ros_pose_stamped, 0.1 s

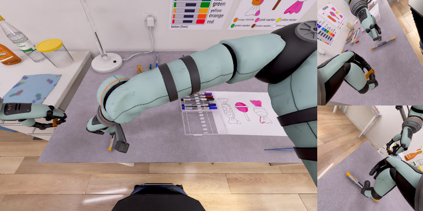R 401 166 47, 0 0 -100, 5 100 0, 9, tips 14 24 90, 15 55 91, 5 36 63. L 423 320 72, 0 0 -100, -50 87 0, 2, tips 14 -28 90, 15 -47 91, 5 -38 53. Base. Head 0 33. Camera 288 2 386, 55 0 -84, 0 -100 0
right_pose: {position: {x: 0.4010, y: 0.1656, z: 0.0470}, orientation: {x: -0.026, y: -1.000, z: 0.000, w: 0.002}}
right_gripper: {position: 0.0093}
right_thumb: {thumb_x: 0.0143, thumb_y: 0.0237, thumb_z: 0.0903}
right_index: {index_x: 0.0145, index_y: 0.0548, index_z: 0.0915}
right_middle: {middle_x: 0.0054, middle_y: 0.0363, middle_z: 0.0627}
left_pose: {position: {x: 0.4226, y: 0.3197, z: 0.0721}, orientation: {x: 0.258, y: -0.966, z: 0.000, w: 0.002}}
left_gripper: {position: 0.0018}
left_thumb: {thumb_x: 0.0142, thumb_y: -0.0280, thumb_z: 0.0901}
left_index: {index_x: 0.0155, index_y: -0.0471, index_z: 0.0912}
left_middle: {middle_x: 0.0051, middle_y: -0.0378, middle_z: 0.0528}
base: {forward: 0.0000, left: 0.0000, turn_left: 0.000}
head: {pan: -0.001, tilt: 0.576}

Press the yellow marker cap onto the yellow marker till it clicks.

right_pose: {position: {x: 0.4010, y: 0.1651, z: 0.0471}, orientation: {x: -0.026, y: -1.000, z: 0.000, w: 0.002}}
right_gripper: {position: 0.0090}
right_thumb: {thumb_x: 0.0144, thumb_y: 0.0233, thumb_z: 0.0903}
right_index: {index_x: 0.0144, index_y: 0.0547, index_z: 0.0914}
right_middle: {middle_x: 0.0053, middle_y: 0.0364, middle_z: 0.0627}
left_pose: {position: {x: 0.4225, y: 0.3191, z: 0.0722}, orientation: {x: 0.258, y: -0.966, z: 0.000, w: 0.002}}
left_gripper: {position: 0.0001}
left_thumb: {thumb_x: 0.0148, thumb_y: -0.0337, thumb_z: 0.0878}
left_index: {index_x: 0.0165, index_y: -0.0413, index_z: 0.0882}
left_middle: {middle_x: 0.0051, middle_y: -0.0378, middle_z: 0.0527}
base: {forward: 0.0000, left: -0.0003, turn_left: -0.001}
